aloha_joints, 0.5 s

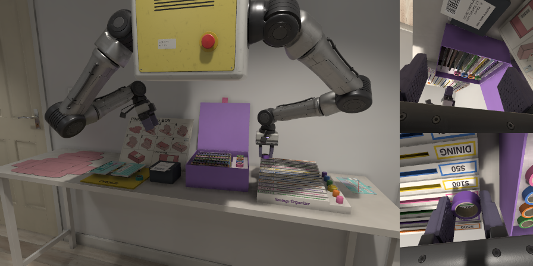R joints 42 48 -82 110 47 -73 63, 390 -225 948, 6 1 -100, -5 100 0, 35. L joints -17 38 6 135 59 -97 -48, 290 291 1073, 9 -38 -92, 97 24 0, 94. Torso joints 648. Base. Camera -679 -203 1253, 95 26 -20, 26 -96 0
[-0.303, 0.657, 0.097, 2.362, 1.029, -1.689, -0.830, 1.00, 0.733, 0.845, -1.432, 1.914, 0.816, -1.270, 1.092, 0.37, 0.648, 0.000, 0.000, 0.000]

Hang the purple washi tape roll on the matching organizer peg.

[-0.303, 0.656, 0.095, 2.361, 1.027, -1.689, -0.831, 1.00, 0.781, 1.025, -1.407, 1.749, 1.009, -1.101, 0.804, 0.31, 0.648, 0.000, 0.000, 0.000]
